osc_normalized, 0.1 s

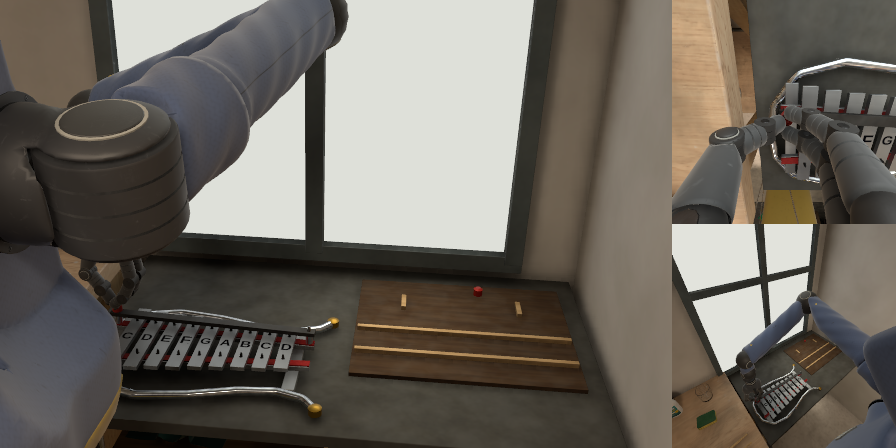R 633 46 93, 0 0 -100, -4 -100 0, 0, tips 0 -9 176, 15 9 178, -15 8 178. Base. Camera -580 -538 827, 90 11 -41, 13 -99 2

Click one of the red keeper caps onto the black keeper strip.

[-0.003, 0.005, -0.016, 0.000, 0.000, 0.000, 1.00, 0.000, 0.020, -0.006, 0.000, -0.012, -0.005, 0.000, -0.013, -0.006, 0.000, 0.000, 0.000]
